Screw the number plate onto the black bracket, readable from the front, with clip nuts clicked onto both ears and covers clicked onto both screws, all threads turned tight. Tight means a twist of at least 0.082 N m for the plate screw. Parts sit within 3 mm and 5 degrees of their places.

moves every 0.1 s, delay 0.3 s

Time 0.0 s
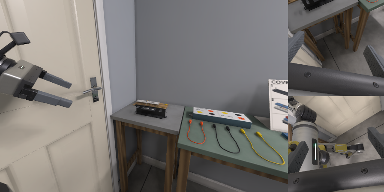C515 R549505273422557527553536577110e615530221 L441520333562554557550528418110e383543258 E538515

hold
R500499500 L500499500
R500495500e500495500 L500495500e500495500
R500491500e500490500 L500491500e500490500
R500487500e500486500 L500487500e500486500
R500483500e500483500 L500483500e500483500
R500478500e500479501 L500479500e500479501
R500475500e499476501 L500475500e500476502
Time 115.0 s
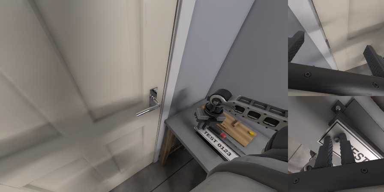C541 R575626329500600500599500512015e617555274 L379511224476554581596528509110e421534139 E474541

R500500500500444500500e501494503
R500500500500445501500e500499500
R500500500499445500500
R500500500500445500500e499501501
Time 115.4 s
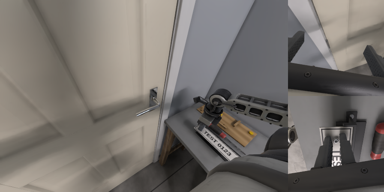C541 R575626329500600500557500582015e618550276 L379511224476554581596528509110e421534139 E474541

R500500500500445500500
R500500500500445500500e500501499
R500500500500445500500e499501501
R500500500500445500500e500500500
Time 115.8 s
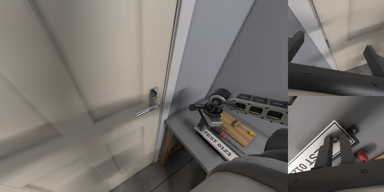C541 R575626329500600500479500598015e618549276 L379511224477554581596528509110e421534138 E474541

R500500500500445500500e500502499
R500500500500445500500
R500500500499444500500
R500500500499448500500e500500500
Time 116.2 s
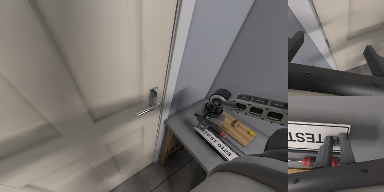C541 R575625329500600500414500551015e618550276 L379511224476554581596528509110e420534139 E474541

R500500500500468500500
R500500500500489500500
hold
R500500500500500500485
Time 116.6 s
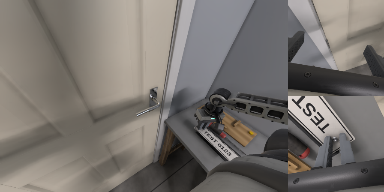C541 R575626329500600500403500477015e618550276 L379511224477554581596528509110e421534138 E474541

hold
hold
hold
hold
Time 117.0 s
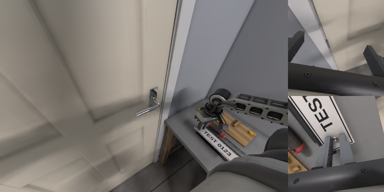C541 R575626330500600500404500472008e618549276 L379511224476554581596528509110e420534139 E474541

hold
R499500499500523500500
R499500499500546500500
R499500499500555500500
R499500499500556501500
R498500499500556501500
